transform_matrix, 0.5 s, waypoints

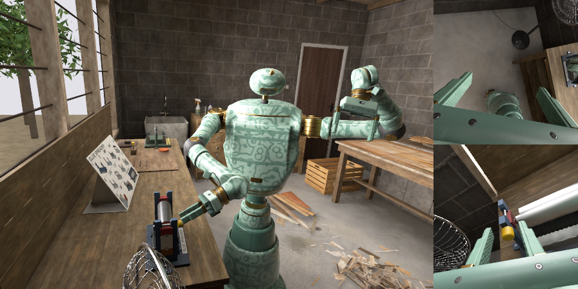R 645 -191 171, 54 -74 -40, -84 -47 -27, 44. L 378 329 442, 40 -13 -91, 5 -99 16, 110. Base. Camera 1295 69 616, -93 -23 -27, -25 97 4
right matrix: -0.010 -0.841 0.541 0.645 -0.487 -0.468 -0.738 -0.191 0.874 -0.271 -0.405 0.171; gripper: 0.044
left matrix: 0.914 0.046 0.402 0.378 0.107 -0.986 -0.130 0.329 0.390 0.162 -0.906 0.442; gripper: 0.110
base: 0.000 0.000 0.000

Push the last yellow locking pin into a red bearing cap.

right matrix: -0.166 -0.806 0.569 0.600 -0.687 -0.320 -0.653 -0.227 0.708 -0.499 -0.500 0.206
left matrix: 0.914 0.046 0.402 0.378 0.107 -0.986 -0.130 0.329 0.391 0.161 -0.906 0.442
base: 0.000 0.000 -0.001
